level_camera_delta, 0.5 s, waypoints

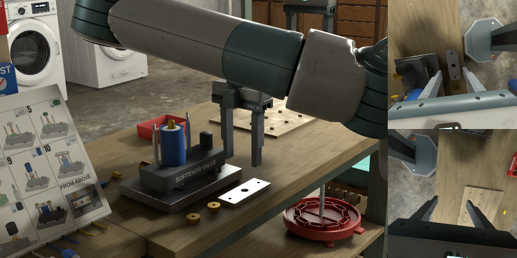R 289 298 1412, 0 100 0, -73 0 68, 90. L 87 447 1102, 0 100 0, 73 1 -68, 66. Base. Camera 538, -1 32 95, 100 4 0

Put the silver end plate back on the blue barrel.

R500500500 L504577498500500499500 B500500500
